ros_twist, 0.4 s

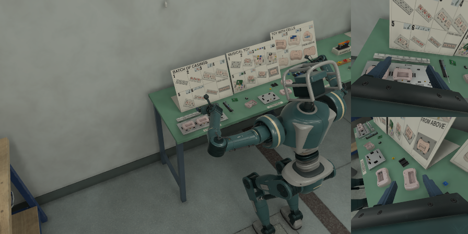R 551 -441 890, 36 72 -59, 90 -44 0, 68. L 475 362 971, 82 -11 -56, -14 -99 -1, 92. Base. Camera -776 1069 2242, 68 -27 -68, -42 -91 -6

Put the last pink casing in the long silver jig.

right_twist: {linear: {x: 0.006, y: 0.007, z: -0.021}, angular: {x: 0.01, y: 0.00, z: 0.01}}
right_gripper: {position: 0.068}
left_twist: {linear: {x: 0.000, y: 0.000, z: 0.000}, angular: {x: 0.00, y: 0.00, z: 0.00}}
left_gripper: {position: 0.092}
cmd_vel: {linear: {x: 0.000, y: 0.000}, angular: {z: 0.000}}
